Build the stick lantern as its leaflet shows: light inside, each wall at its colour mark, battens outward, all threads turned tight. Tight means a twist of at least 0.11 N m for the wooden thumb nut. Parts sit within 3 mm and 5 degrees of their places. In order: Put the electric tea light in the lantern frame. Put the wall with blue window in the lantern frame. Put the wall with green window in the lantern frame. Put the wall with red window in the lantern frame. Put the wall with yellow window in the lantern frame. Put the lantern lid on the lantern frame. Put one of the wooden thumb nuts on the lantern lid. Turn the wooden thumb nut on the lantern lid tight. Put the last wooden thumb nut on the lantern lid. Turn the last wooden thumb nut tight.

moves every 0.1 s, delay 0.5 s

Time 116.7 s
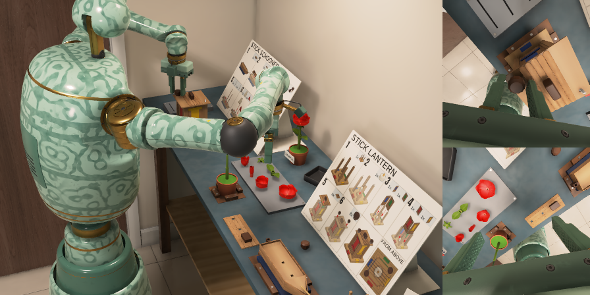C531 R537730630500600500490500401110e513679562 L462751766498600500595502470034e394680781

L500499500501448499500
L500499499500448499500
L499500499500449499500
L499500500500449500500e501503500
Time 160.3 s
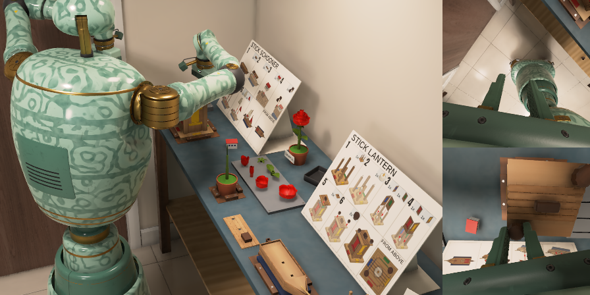C531 R487750754498600501469499595024e510699684 L404728740500600500576500435036e333663749

R499501499498556500500e499498501
R499501499498556500500
R499501499498553500500
R499501500499540501500
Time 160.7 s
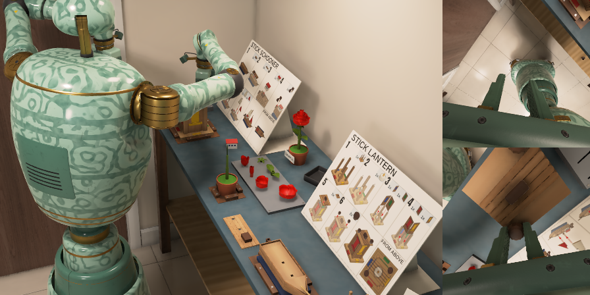C531 R487750754498600501538500592024e509702684 L404728740500600500576500435036e333663749

R499501500500526501500
R499501500500519501500
R499501500500518500500
R499501499499518500500
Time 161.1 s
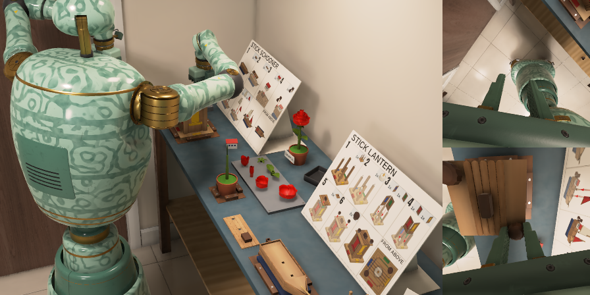C531 R487750754499600500593501536024e508703685 L404728740500600500576500435036e333663749

R499501499499517500511
R499501500500511501500
R500500500
R501499499500500500500
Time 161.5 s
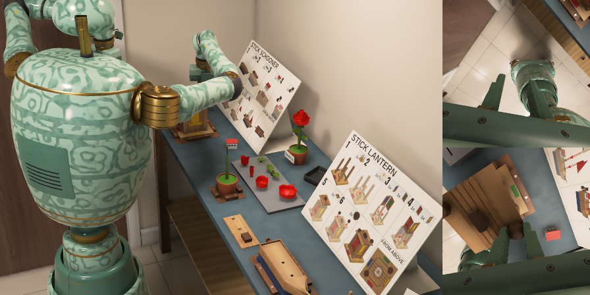C531 R487750754499600500600501503024e508705685 L404728740500600501576500435036e333663749

R500499499500496500500
R500499500500478500500
R500499500501458500500
R500499499501448500500
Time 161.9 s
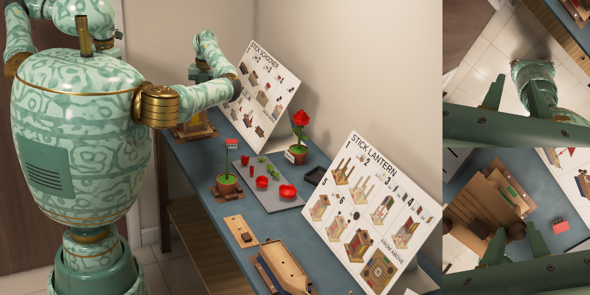C531 R487750754498600500599502486035e507706685 L404728740500600500576500435036e333663749

R500499499501446500500
R499500500501446500500
R499499500501446500500
R500499499501447500500
